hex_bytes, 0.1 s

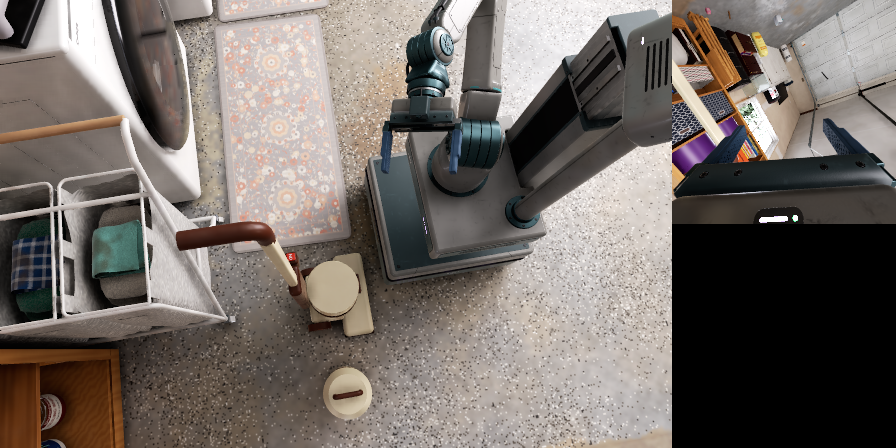R 145 814 314, -12 7 -99, 93 -35 -14, 110. Camera 1851, 0 97 25, 100 0 0

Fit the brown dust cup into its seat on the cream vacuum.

85E7DE808800800800000
